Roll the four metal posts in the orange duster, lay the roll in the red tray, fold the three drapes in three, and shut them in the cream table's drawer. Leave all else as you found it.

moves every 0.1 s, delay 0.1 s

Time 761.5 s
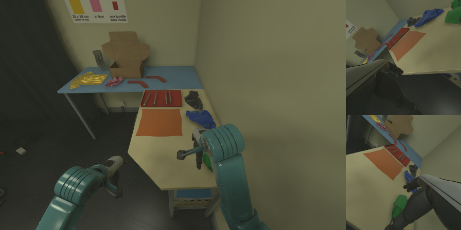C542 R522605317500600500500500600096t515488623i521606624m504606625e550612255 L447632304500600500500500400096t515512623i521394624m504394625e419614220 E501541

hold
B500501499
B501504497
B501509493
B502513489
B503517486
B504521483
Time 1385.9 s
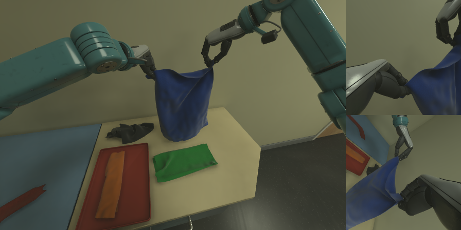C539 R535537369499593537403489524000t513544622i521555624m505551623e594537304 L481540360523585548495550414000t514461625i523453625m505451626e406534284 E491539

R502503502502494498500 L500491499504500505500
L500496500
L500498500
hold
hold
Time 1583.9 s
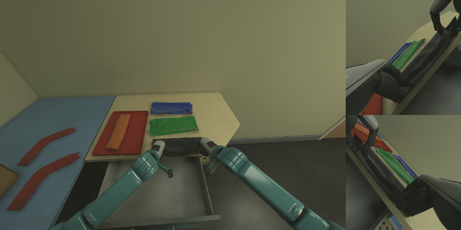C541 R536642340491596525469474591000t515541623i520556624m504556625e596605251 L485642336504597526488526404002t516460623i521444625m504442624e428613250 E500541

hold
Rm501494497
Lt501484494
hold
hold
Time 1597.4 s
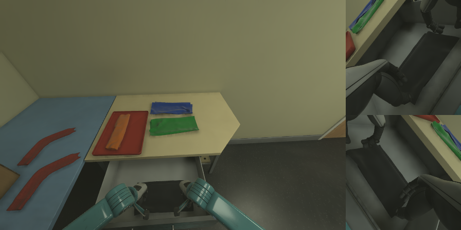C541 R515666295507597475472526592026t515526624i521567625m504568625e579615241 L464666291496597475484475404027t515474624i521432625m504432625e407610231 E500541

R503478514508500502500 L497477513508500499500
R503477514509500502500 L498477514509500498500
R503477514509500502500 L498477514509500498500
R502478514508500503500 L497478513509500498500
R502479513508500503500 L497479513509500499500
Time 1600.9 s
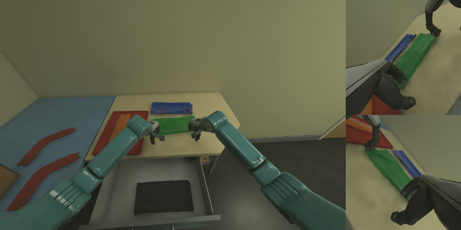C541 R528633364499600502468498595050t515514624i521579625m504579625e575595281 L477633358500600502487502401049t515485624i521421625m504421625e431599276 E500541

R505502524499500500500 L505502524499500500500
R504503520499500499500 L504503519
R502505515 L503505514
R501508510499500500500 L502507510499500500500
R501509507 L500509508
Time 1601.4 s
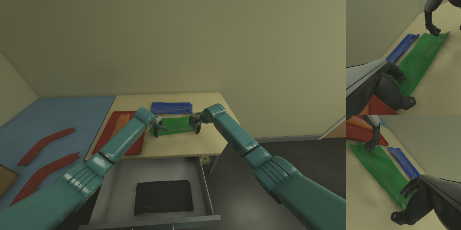C541 R530636375500600500467500594050t515514624i521579625m504579625e570589287 L479636369500600500487500401049t515485624i521421625m504421625e437593283 E500541

R500508506499500499500 L500509507499500500500
R500509506 L500509506498500500500
R500510506499500499500 L500509505
R500509505 L500509504499500500500
R500507504499500500500 L500507504
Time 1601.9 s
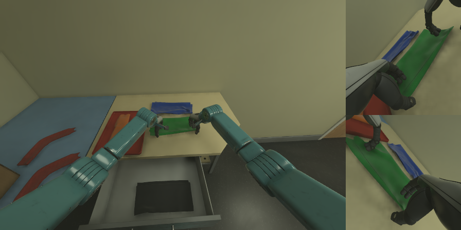C541 R530640378501600498467502594050t515514624i521579625m504579625e565586290 L479640371500600497487497401049t515485624i521421625m504421625e440591285 E500541

R500505503 L500505503499500500500
R500502502499500500500 L500503502
hold
R500500500
L500500500
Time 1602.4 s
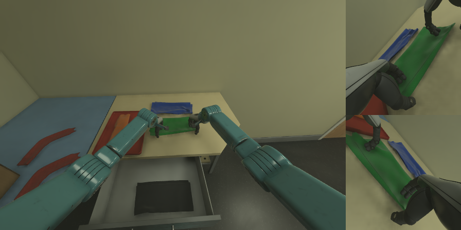C541 R530642379501600497467504594050t515514624i521579625m504579625e564585291 L479642373500600496487496401049t515485624i521421625m504421625e441590286 E500541

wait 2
R500501500
L500501500
R500502500
L500501500
R500501500 L500501500
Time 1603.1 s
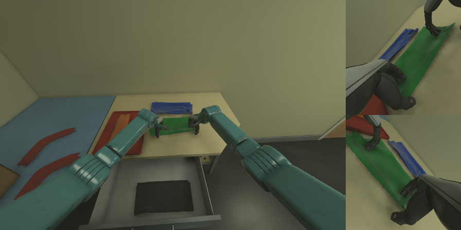C541 R530643379501600497467504594050t515514624i521579625m504579625e563585291 L479643373500600496487496401049t515485624i521421625m504421625e441590286 E500541

R500501500 L500502500
R500502500
L500501500
R500501497 L500501498
R500502495 L500502495
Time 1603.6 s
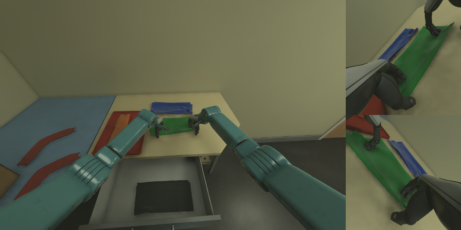C541 R530643378501600497467503594050t515514624i521579625m504579625e564585291 L479643372500600496487496401049t515485624i521421625m504421625e441590286 E500541

R501502493 L501502493
R501502491 L501501492
R501502490 L500501491
R501502489 L500502491
R501502489 L501502491
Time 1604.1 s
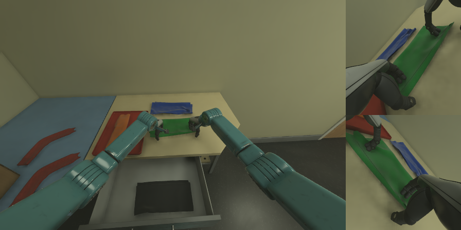C541 R531643374501600497467503594050t515514624i521580625m504579625e568590287 L479644368500600497487497401050t515485624i521421625m504421625e439594283 E500541

R501502489 L501502490
R501502490 L501502490
R501502491m501500500 L500502491m500500501
R501502492 L500502493
R501502493 L500502494
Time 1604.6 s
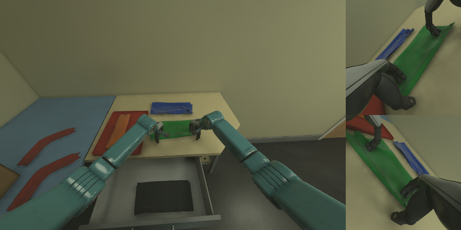C541 R531643369501600497467503594050t515514624i521580625m504580625e571593283 L480644364500600497487497401050t515485624i521420625m504420625e437597280 E500541

Rm500500501 L500502496
R500502498i500499500
hold
Li500501501
Rm500499500 L500502499
R500502497 L500502496m501500500
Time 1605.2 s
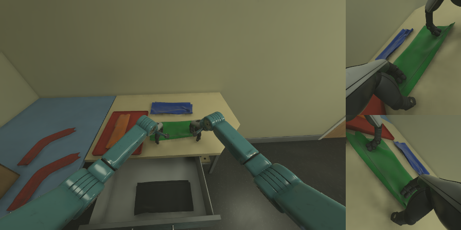C541 R531643368501600497467503594050t515514624i521579625m504580625e572594283 L480643363500600497487497401050t515486624i521420626m504420626e437597279 E500541

R500502493 L500502493
R501502490 L500502491
R501502489 L500502490m500501500
R501502488 L500502489i500501499
R500502487 L500502488
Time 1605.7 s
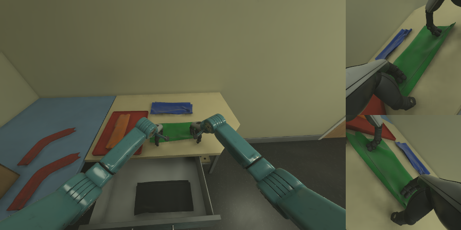C541 R531643363501600497467503594050t515514624i521579625m504580625e575597279 L480643358500600497487497401050t515486624i521421626m505420626e435600276 E500541

R500502486 L501502487
R501502485m499499500 L501502486
R501502485 L500502485
R501502484 L500502484m499500500
R501502483i500501500 L500502484
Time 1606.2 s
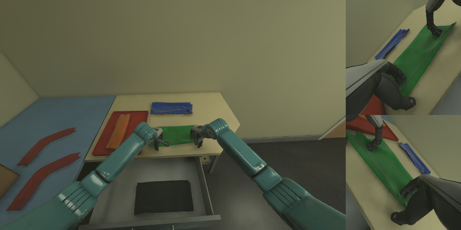C541 R531643356501600497467503594050t515514624i521579625m503579625e578600274 L480644351500600497487497401050t515486624i521421625m504421625e432603271 E500541

R501502483 L501502484
R500502483m501499501 L501502484
R500502483 L500501484
R501502483 L500502484
R501502483 L501502484
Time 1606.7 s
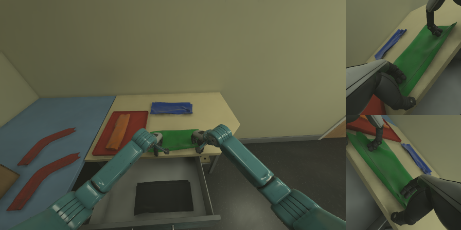C541 R532643347501600498467503594050t515514624i521580625m504579626e582603267 L480644343500600497487497401050t515486624i521421625m504421625e430607265 E500541

R501502484 L501501485
R501502484 L500501486m501500500
R501502485 L500502487
R501502486 L500502487i500499500
R501502488 L500501488
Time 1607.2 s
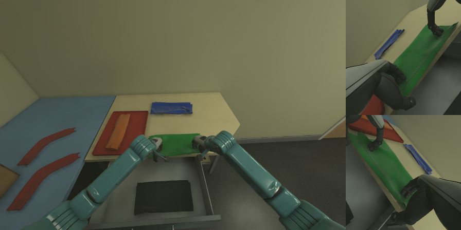C541 R532643339501600497467503594050t515514624i521580625m504579626e585606262 L481644335500600497487497401050t515486624i521421625m504420625e428609260 E500541

R500502489m500500499 L501501489
R500502490 L501502491
R500502492 L500502492i500500501
R500501495m500501500
hold
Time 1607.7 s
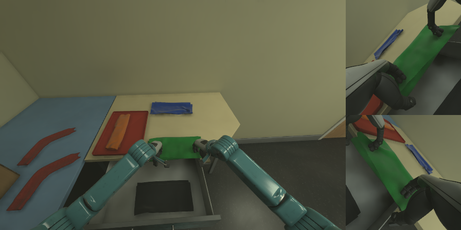C541 R532643334501600497467503594050t515514624i521580625m504579625e587606259 L481644331500600497487497401051t515486624i521420626m505420625e427610258 E500541

Ri500499500 L500502500i500501500m499501500
Rm500500501 Li500502500
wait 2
R501502500502500500500 L499502500501500500500i500501499
R501502500504500501500 L499503499504500500500
R501502500507500503500 L499503499507499500500
R502503500510500504500 L499504499510499499500m501500500
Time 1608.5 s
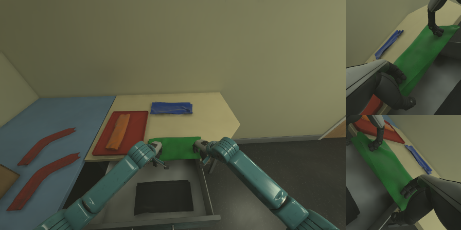C541 R532644334500600501467499594050t515514624i521579625m504579625e588607256 L481644331500600501487501401049t515486624i521421625m504421625e426611255 E500541

R502503499511500504500 L498504499512500499500
R501504499512499504500 L498504499512500499500
R501504499512499504500m500501500 L499504500512500498500
R501504499512500504500 L500504499512500498500
R501504499512501504500 L499504499512500498500
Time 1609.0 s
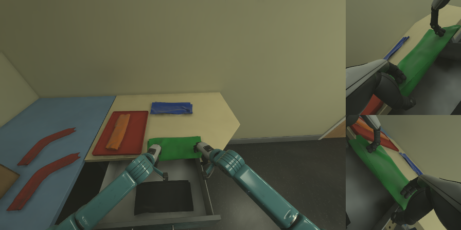C541 R533645335492597522467477591050t515514624i521579625m504579625e591609245 L480646331503597522488523403049t515486624i521421625m505421625e423613246 E500541

R500504499512500504500 L499504499513500499500i500499500m499499501
R500504499512500504500 L500504499513500499500
R501504500512500504500 L500505499512500498500
R500505500511500504500 L500505500512500498500
R500504500511500504500 L500504500512500498500
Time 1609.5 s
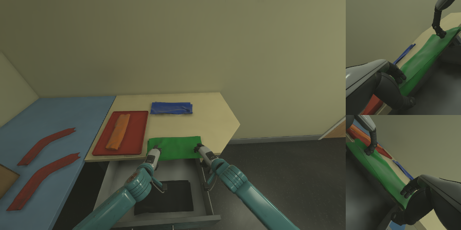C541 R533647335485589542470455584050t515514624i521579625m504580625e589612234 L480647331505590544489544411050t515486624i521421625m504420626e423615236 E500541

R500504500512500504500 L500504500513500498500m500500499e505503484
R500504499512500504500 L500504500513500498500
R500504499510500503500 L500503500510500499500
R500503500507500502500 L500503499507500499500
R500502500504500501500 L500502500504500500500
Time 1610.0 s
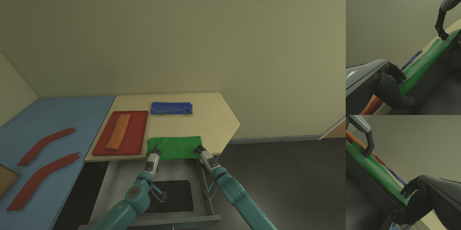C541 R533649336479578559473437573050t515514624i521579625m504580625e582615226 L480649332508578562490563423050t515486624i521421625m504421625e426617229 E500541

hold
hold
hold
R500499502501501501500t500505500i500496500m500495500 L499499502504500499500t500496500i500504500m500504500
R499498504t500510500i500490500m500490500 L499500504507500498500t500495500
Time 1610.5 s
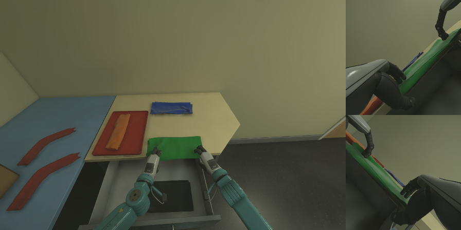C541 R533649336479577560474436572050t515514624i521579625m504580625e580615225 L480649332507577564490564424050t515486624i521421625m504421625e427617228 E500541

R499498504502500501500t500502500i500498500m500497500 L500501505509500498500i500504500m500504500
R499497504503500501500t500506499i500496499m500499499 L500501505510500498500t500499500i500500501m501500500
R499497504t500501500i500498500m500497500 L500501505509500499500t500493499i500504500m500502500
R499497504502500501500t500504500i500496500m500495500 L499500505508501499500t500499500i500501500m500500501
Rt500503500 L500499503505501499500t500493499i500506499m500503500
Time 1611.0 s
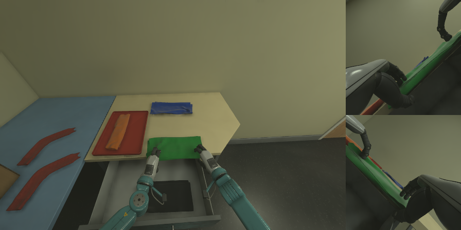C541 R532647338477574563475433570035t515522624i521572625m504573625e578616226 L480649335509565575492576435039t515479624i521426625m504425625e428617230 E500541

Rt500504500i500496500m500496500 Lt501487497i500509498m500506499
Rt500502500i500499500m500499500 L500500500t501485497i500510498
Rt501509498i500494499m500497499 Lt501491498i500506499m500505499
Rt500499500i500501500m500499500 Lt499511503i500493502m500497501
Rt500506499i500496499m500497499 Lt499514503i500490502
